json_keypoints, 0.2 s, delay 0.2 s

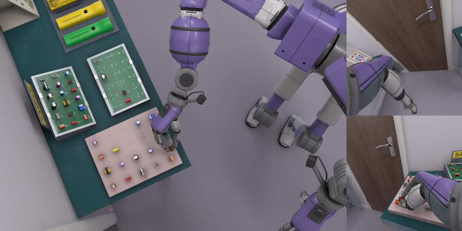R 498 -351 838, 48 54 -70, 83 -53 17, 1, tips 15 35 125, 16 59 126, 7 44 70, -10 40 62. L 502 19 1020, 0 0 -100, -100 0 0, 96, tips 15 12 123, 21 -106 124, 4 -106 125, -13 -107 122. Base. Camera 639 -280 2048, -18 -9 -98, -53 85 2
{"right": {"points": [440.8, -415.7, 921.8, 489.1, -345.8, 836.5, 507.1, -357.1, 840.1], "thumb": [15.0, 35.0, 124.8], "index": [15.9, 59.0, 126.1], "middle": [6.6, 43.9, 69.8], "ring": [-9.8, 40.2, 61.8]}, "left": {"points": [502.4, 19.0, 1140.4, 443.9, 19.4, 1020.7, 559.9, 19.4, 1020.1], "thumb": [15.1, 12.0, 123.1], "index": [21.1, -105.7, 124.2], "middle": [4.0, -106.3, 125.3], "ring": [-12.5, -106.8, 121.6]}, "base": [0.0, 0.0, 0.000]}

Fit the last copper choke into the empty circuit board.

{"right": {"points": [440.9, -433.9, 947.8, 481.2, -374.0, 851.4, 498.3, -383.9, 854.5], "thumb": [15.3, 39.0, 123.1], "index": [16.6, 53.7, 124.7], "middle": [6.6, 43.9, 69.6], "ring": [-9.8, 40.2, 61.7]}, "left": {"points": [502.2, 19.2, 1140.1, 443.7, 19.5, 1020.4, 559.7, 19.6, 1019.9]}}
